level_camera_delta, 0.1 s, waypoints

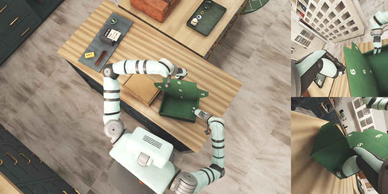R 278 1366 289, -3 92 39, -80 -26 55, 13, tips 8 24 105, 21 48 105, 2 52 106. L 149 1109 427, 1 100 0, -97 1 -25, 0, tips 12 -33 104, 18 -40 105, 4 -41 104. Base. Camera 1444, -4 96 28, 100 4 0

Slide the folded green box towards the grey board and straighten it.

R484473512497508494530t505484499i499520499m501517498 L500500500500501500501t501496499i500500499m500500500 B500500500
